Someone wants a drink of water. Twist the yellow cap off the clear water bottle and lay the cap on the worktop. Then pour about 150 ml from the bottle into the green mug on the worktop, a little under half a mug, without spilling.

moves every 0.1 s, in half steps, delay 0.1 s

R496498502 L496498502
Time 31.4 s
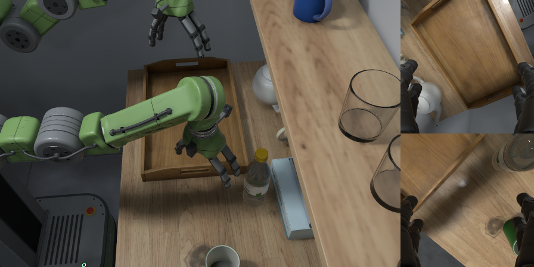C551 R499687378504599511578504437126t518426647i518574647m482574647r482426647e423651371 L482658451504599486412510547126t518574647i518426647m482426647r482574647e409627465

R496498502500494497500t500506500i500494500m500494500r500506500
R496498502498486493500t500512500i500489500m500489500r500511500
R497500500495470487500t500511500i500489500m500489500r500511500
R499500501494450480500t500509499i500489499m500489499r500511499
R500500503489430474500t500506500i500489500m500489500r500511500
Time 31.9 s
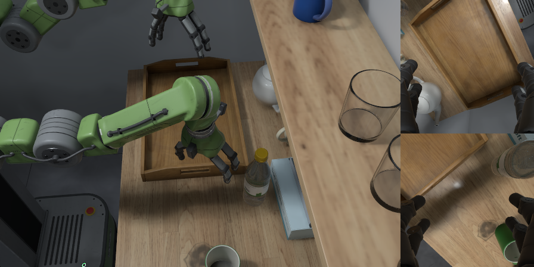C551 R499687378509599510587497451108t518438647i518562647m482562647r482438647e422653371 L482658451504599486412510547126t518574647i518426647m482426647r482574647e409627465

R499502504483416468500t500505500i500489500m500489500r500511500
R499502504477410466500t500506500i500495500m500495500r500505500
R500502503472408466500t500507500i500496500m500496500r500504500
R502502504466408466500t500501500i500493500m500493500r500507500
R502504504462410468500t500516501i500469497m500469497r500531497
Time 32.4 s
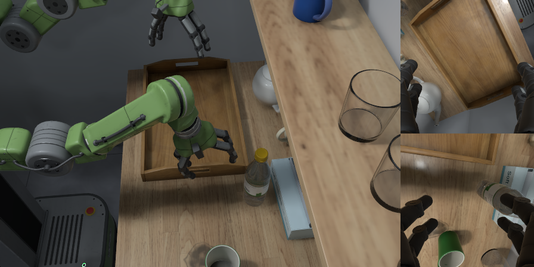C551 R501688378532595507590468530087t518448647i518551647m482551647r482449647e414664372 L482658451503599486412510547126t518574647i518426647m482426647r482574647e409627465

R503504503458412469500t500501500i500500499m500500499r500500499
R503504503453412468500t500501500i500507500m500507500r500493500
R502504504449414470500t500495499
R502504504444418470500e459532506
R502504504441422470500
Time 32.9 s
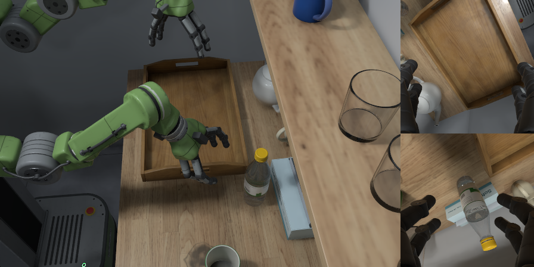C551 R503689379554584504526479594082t518450647i518548647m482548647r482452647e404675374 L482658451503599486412510547126t518574647i518426647m482426647r482574647e409627465

R502504504437424472500
R502506504431428472500
R503504503428430472500 L497500500
R503506503425434475500
R503504503421438474500
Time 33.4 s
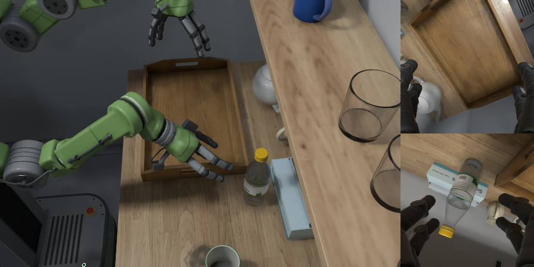C551 R505689380573568499463541583083t518450647i518550647m482549647r482451647e392683375 L482658451504599486412510547126t518574647i518426647m482426647r482574647e409627465

R502504504418442474500
R503504503414444475500
R503506503413450477500
R503506503410454477500
R504506504409458478500
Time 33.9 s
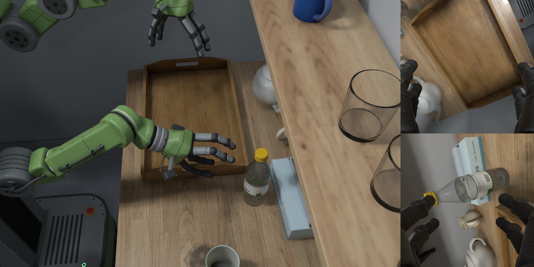C551 R507691380588548495452588505083t518450647i518550647m482550647r482450647e382691375 L482658451504599486412510547126t518574647i518426647m482426647r482574647e409627465

R504506504406462478500
R503502503404468480500
R503504503401474480500
R503504503403478481500
R503506503406482484500
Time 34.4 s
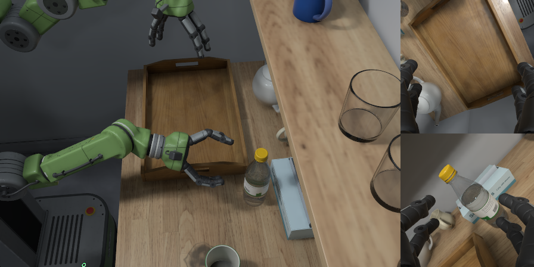C551 R509692381597524491478558422083t518450647i518550647m482550647r482450647e374696375 L482658451504599486412510547126t518574647i518426647m482426647r482574647e409627465

R503504503419488485500
R503502503433492487500
R501500501453496492500
R500500500473498494500
R497500500489500498500
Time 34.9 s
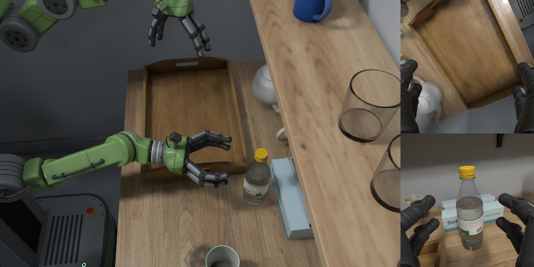C551 R510692382599508489489503401083t518450647i518550647m482550647r482450647e372698375 L482658451504599486412510547126t518574647i518426647m482426647r482574647e409627465

R497498500
R497498500500500500500
hold
hold
R504502498
R511510497
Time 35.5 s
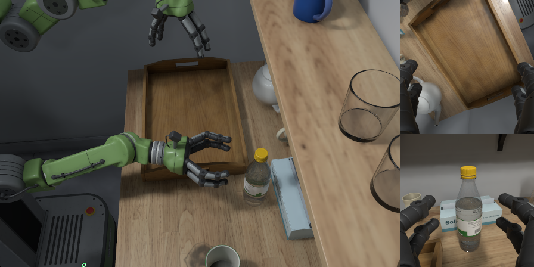C551 R510693382599507489489500401083t518450647i518550647m482550647r482450647e372698375 L482658451504599486412510547126t518574647i518426647m482426647r482574647e409627465

R527524495
R544540491
R565552489
R579562488t500502500
R583558489t500507500i500495500m500495500r500505500
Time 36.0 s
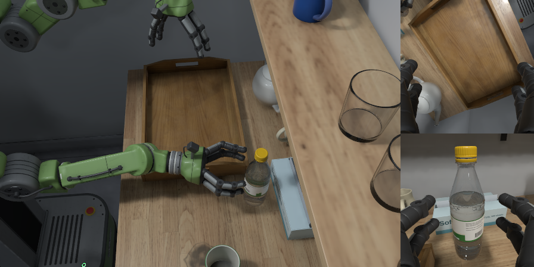C551 R522702380599507489489500401083t518450647i518550647m482550647r482450647e381698376 L482658451504599486412510547126t518574647i518426647m482426647r482574647e409627465

R579548491t500506500
R568530494
R552516494i500495500m500495500r500505500
R534504496i500495500m500495500r500505500
R517500499t500501500i500495500m500495500r500505500 L494498500500502500500t500499500i500501500m500501500r500499500
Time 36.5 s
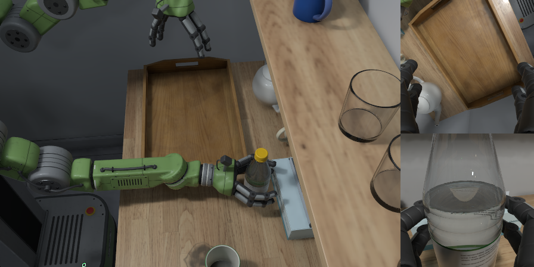C551 R541712377599507489489500401071t518456647i518544647m482544647r482456647e401692377 L483658451504599486412510547126t518574647i518426647m482426647r482574647e409627465

R506498500t500504500i500495500m500495500r500505500 L494498500500512497500t500494500i500506500m500506500r500494500
Rt500505500i500495500m500495500r500505500 L496498502501522496500t500488500i500512500m500512500r500488500
Rt500505500i500495500m500495500r500505500 L497498500501536496500t500489500i500512500m500512500r500488500
Rt500505500i500495500m500495500r500505500 L497498500501552493500t500491500i500511500m500511500r500489500
Rt500505500i500495500m500495500r500505500 L497500500502562491500t500494500i500511500m500511500r500489500e506502500
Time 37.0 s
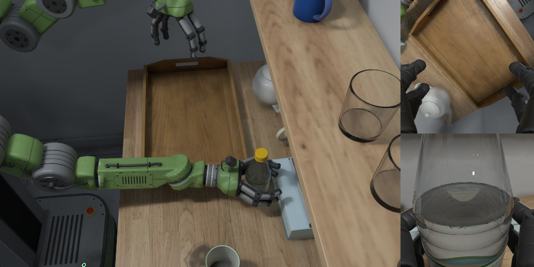C551 R543713377599507489489500401059t518462647i518537647m482537647r482463647e405689377 L482658451503599485425512565108t518562647i518438647m482438647r482562647e409626465

Rt500505500i500495500m500495500r500505500 L496498502504568490500t500495500i500511500m500511500r500489500
Rt500505500i500495500m500495500r500505500 L497498500502570489500t500495500i500511500m500511500r500489500e506504500
Rt500505500i500495500m500495500r500505500 L497498500502570489500t500493500i500511500m500511500r500489500
Rt500505500i500495500m500495500r500505500 L496498502504570490500t500492500i500511500m500511500r500489500e506502500
Rt500505500i500494500m500494500r500506500 L496498502504570490500t500491500i500512500m500512500r500488500
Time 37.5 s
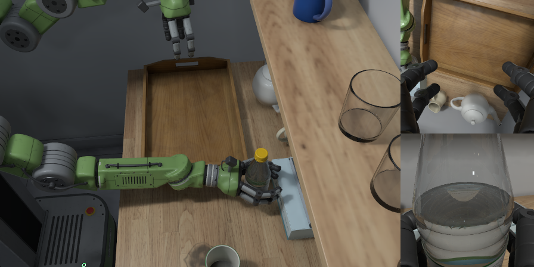C551 R543713377599507489489500401044t518469647i518530647m482530647r482470647e405689377 L482658451504599486479515597082t518552647i518454647m482454647r482546647e409626465

Rt500505500i500494500m500494500r500506500 L497498500502570489500t500491500i500512500m500512500r500488500e506502500
Rt500505500i500494500m500494500r500506500 L497498500502570489500t500491500i500512500m500512500r500488500
Rt500505500i500494500m500494500r500506500 L496500502504570490500t500492500i500512500m500512500r500488500e506504500
Rt500505500i500494500m500494500r500506500 L494498500504570490500t500490500i500505500m500505500r500495500
Rt500505500i500494500m500494500r500506500 L496498499502570489500t500488500i500505500m500505500r500495500e506502500
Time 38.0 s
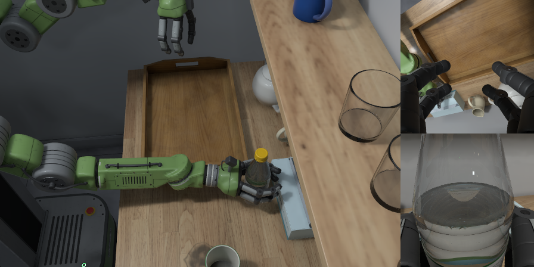C551 R543713377599507489489500401028t518477647i518521647m482521647r482479647e405689377 L482658451504599486543511589052t518539647i518471647m482471647r482529647e409626465

Rt500505500i500494500m500494500r500506500 L497498500502570489500t500488500e507504501
Rt500505500i500494500m500494500r500506500 L496500502504570490500t500496499i500511498m500511498r500489498
Rt500505500i500494500m500494500r500501500 L496498502504572490500t500485495i500525491m500525491r500475491e507500501
Rt500505500i500499500m500494500 L497498500501572490500t500494498i500506498m500506498r500494498
Rt500505500m500499500 L497498500501570490500t500499501i500492502m500492502r500508502e507504501
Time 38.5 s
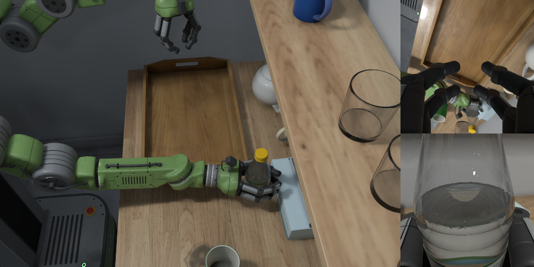C551 R543713377599507489489500401013t518485647i518514647m482513647r482485647e405689377 L482658451504599486590503544018t518522645i518488643m482488643r482512643e408626465

R496494502t500507497i500488495m500489495r500514495 L496498502504570490500
Rt500519490i500469483m500472484r500532483 L496500502504570490500t500504502e504504498
R496488499t500529482i500457469m500459470r500543471 L496498499502570489500
R494478500t500529481i500465474m500463472e503500500 L495500493502570489500e506506497
R490468499t500527482i500470479r500534476e492508500 L492498485504570490500e505506491
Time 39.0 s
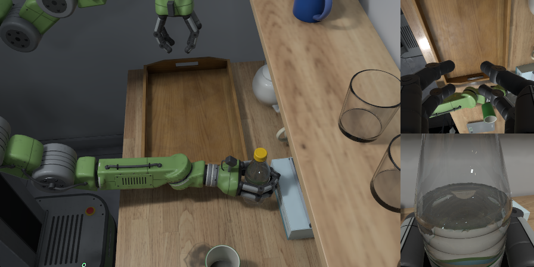C551 R543712377599508489489500401000t518491644i518501640m482504643r482495642e405690377 L482658451504599485598494480033t518525647i518475647m482475647r482525647e409626465

R483462501t500528482i500471481m500464473e496508499 L489500476507570490500e504504487
R466472499r500534476e470522497 L487500467507570490500e502502480
R450476501i500470479 L485500457505572491500
R435492500i500469479r500535476 L482502446507572493500
R428490499 L482500437507570493500
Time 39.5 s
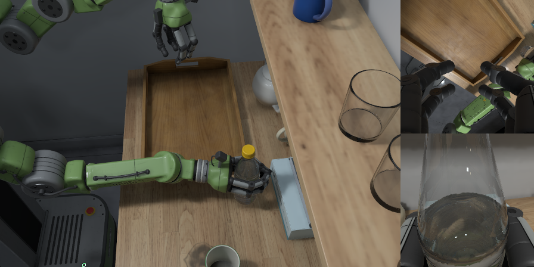C551 R535707377599507489489500401000t518493644i518502641m482504643r482495642e397696376 L481658442503599488564489424034t518525647i518475647m482475647r482525647e408626461

R422496496t500527482 L478502426505570494500
R422496496m500464473r500535475 L477504419505570494500
R422496499 L477504413505570494500
R422496499 L476504410505570494500
R421496498 L478504409504570496500e508518447
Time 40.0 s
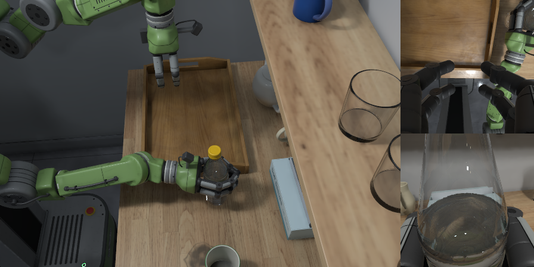C551 R515706377599507490489500401000t518493644i518502641m482504643r482495643e377704375 L476660421502600493504493400034t518525647i518475647m482475647r482525647e406624450

R421496498t500528481e460510496 L475504409504570496500e509514446
R422496499i500470480 L475506409504568496500
R421498498 L476504410503564497500
R421498498 L477504413504552498500
R424496500 L478502417504540498500
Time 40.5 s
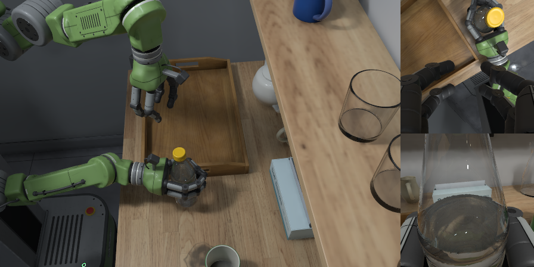C551 R494706375599507489489500401000t518493643i518502641m482504643r482495643e357708372 L470661396501600497445498416034t518525647i518475647m482475647r482525647e406624436

R432498500 L480502427503526500500
R442498501 L483502441501512501500
R458498502 L487502455500504500500
R472498501 L489500468501500499500
R485498502i500470481 L494500480
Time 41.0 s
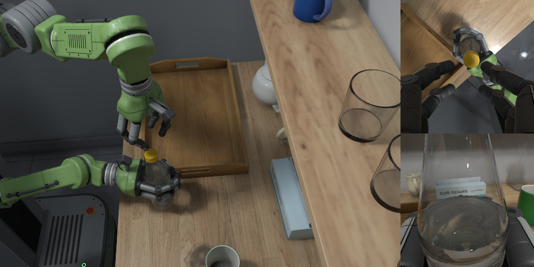C551 R479706375599507489489500401000t518493643i518502641m482504643r482495643e341708370 L466662379500600500432500427034t518525647i518475647m482475647r482525647e406620424

R492500503500500500500t500528480 L497498492
L496498499
hold
hold
R497496503
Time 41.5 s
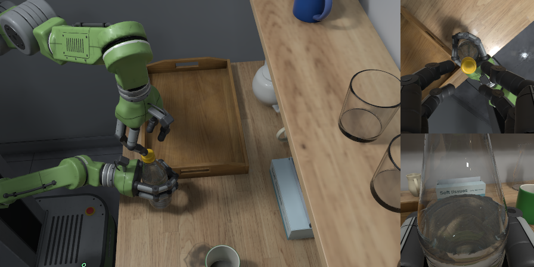C551 R478706375599507489489500401000t518493643i518502642m482504643r482495643e339708370 L466663376500600500432500426034t518525647i518475647m482475647r482525647e406619422

hold
hold
hold
R496496504i500470481 L492498506
R495496506 L492496506
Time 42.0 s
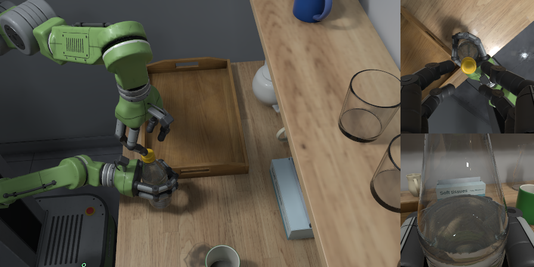C551 R478706375599507489489500401000t518493643i518502642m482504643r482495643e339708370 L466662376500600500432500426034t518525647i518475647m482475647r482525647e406619422

hold
hold
hold
Rt500529479 L496506504
L494514503
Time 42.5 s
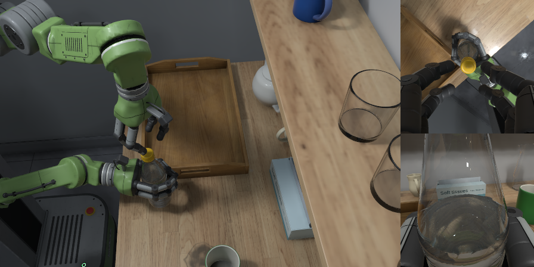C551 R477706375599507489489500401000t518493643i518502642m482504643r482495643e339708370 L466662377500600500432500426034t518525647i518475647m482475647r482525647e406619422

L493526505
L492534503
L493540505499500501500
Ri500471481 L494538503t500497500i500503500m500503500r500497500
L497534503t500495500i500505500m500505500r500495500
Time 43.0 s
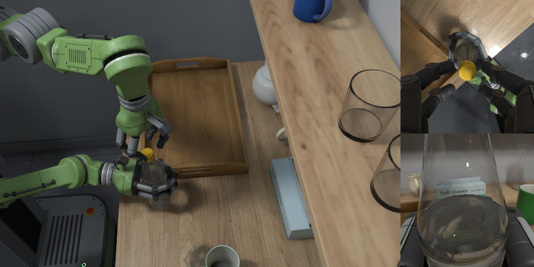C551 R477706375599506489489500401000t518493643i518502642m482504643r482495643e339708370 L465671377500600500432500426034t518525647i518475647m482475647r482525647e405626423

L496528502t500494500i500505500m500505500r500495500
Ri500471482 L496516502t500495500i500505500m500505500r500495500
L496508504t500495500i500505500m500505500r500495500
L496502504t500495500i500505500m500505500r500495500
Lt500495500i500505500m500505500r500495500
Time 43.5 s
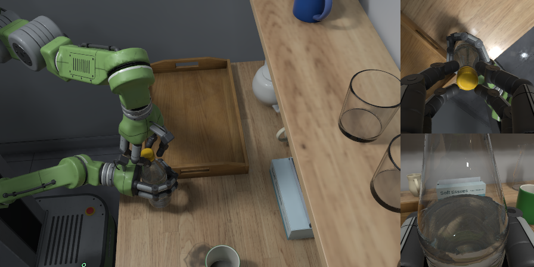C551 R477706375599506489489500401000t518493643i518502642m482504643r482495643e339708370 L465677377499600500432499426018t518517647i518482647m482482647r482518647e405632423

Lt500495500i500505500m500505500r500499500
Lt500495500i500505500m500501500
Lt500495500i500505500
Lt500495500i500505500
Rt500529478 Lt500495500i500505500
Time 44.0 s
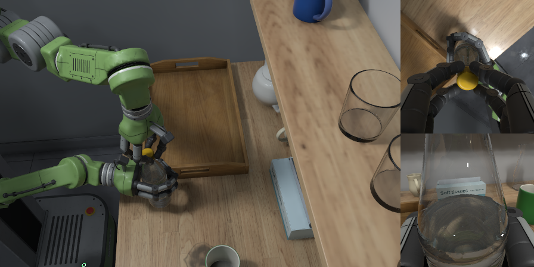C551 R477706375599507489489500401000t518493643i518502642m482504643r482495643e339708370 L465677377499600500432499426004t518509647i518489647m482484647r482517647e405632423

Lt500495500i500506500
L497498503500492500500t500492496i500511495m500513495r500488495
L497498503500478500500t500478486i500530480m500534481r500467482
L497498503500454500500t500467474i500544461m500548464r500452465
L496496502500430500500t500466473i500545459m500548461r500453463
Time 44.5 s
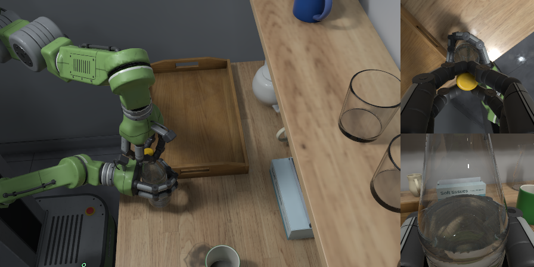C551 R478706375599507490489500401000t518493643i518502642m482504643r482495643e339708370 L465677377499600500441499419000t519505646i518495646m482488645r482512645e405632423

Ri500471482 L496494502499410499500t499474481i500538470m500539472r500462474
L497494503500398497500t498475482i500538469m500539471r500462473
L497494503501394499500t498472479i500542464m500543466r500459468e504504496
L497494503500392500500t498469476i500545458m500546461r500455463e503494497
L497494503500392500500e503494500
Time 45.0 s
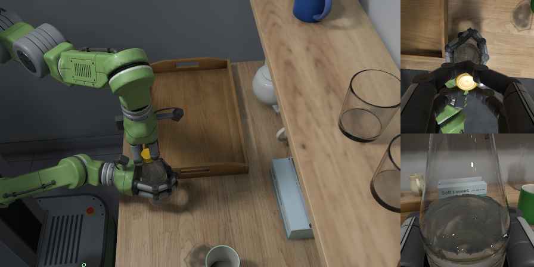C551 R478706376599507491491501400000t518493643i518502642m482504643r482494643e339707370 L465677377499600500522500402000t520501643i518495645m482490645r482510644e406636422

L496494504500392500500e503496497
L497494503501398499500
L497494503501410499500e503496497
L496494502501436501500i500546457
L494494503501464501500
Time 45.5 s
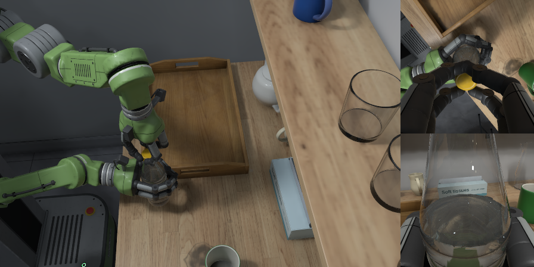C551 R477706376599507491491501400000t518493643i518503642m482504643r482494643e339707370 L465677377500600499589499454000t521499642i518495646m482490645r482509644e406637422

L496496504500482500500
hold
hold
Rt500529478
Li500547456
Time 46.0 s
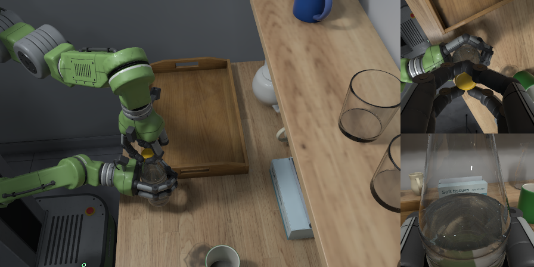C551 R477706376599507491491501400000t518493643i518503642m482504643r482494643e339707370 L465677377500600499593500463000t521499642i518494646m482489645r482508644e406637422

hold
Ri500471482 L496492502i500547455
hold
hold
L494494503
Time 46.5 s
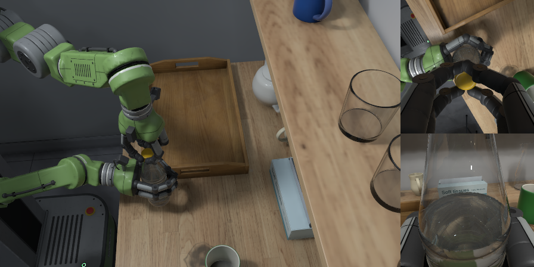C551 R477706376599507491491501400000t518494643i518503642m482504643r482494643e339707370 L465677377500600500593500464000t521497641i518494646m482490645r482508644e406636422

Lt497474479
hold
R497500500i500471483 L496496502
R499504499 L496500502
R499510499 L496506502
